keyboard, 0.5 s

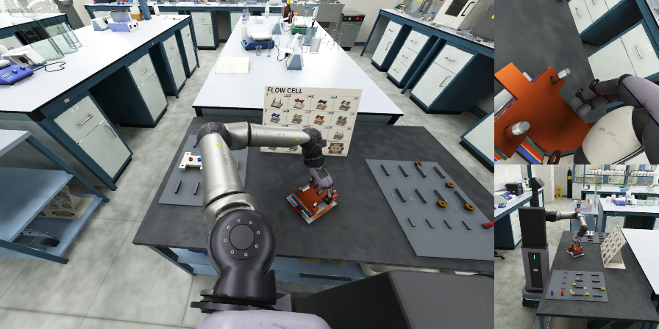R 254 524 334, 0 100 0, 51 0 -86, 52, tips 13 8 105, 20 73 105, 6 73 105, -8 35 53. Base. Head -86 49. Camera 605, 0 75 66, 100 0 0

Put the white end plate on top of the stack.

> a5 r22 w2 z12 thumb 0 -3 0 index 0 4 0 middle 0 5 0
